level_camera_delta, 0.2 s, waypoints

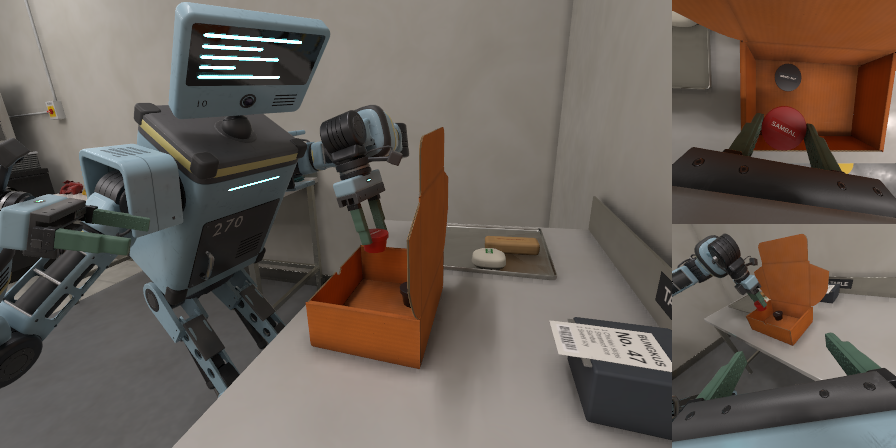R -295 134 457, 90 34 27, 30 -4 -95, 110. L 59 234 671, 23 96 -15, -56 0 -83, 56. Base. Camera 376, -2 30 95, 100 8 0

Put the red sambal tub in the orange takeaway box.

R500500500 L499549500500500500497 B500499500
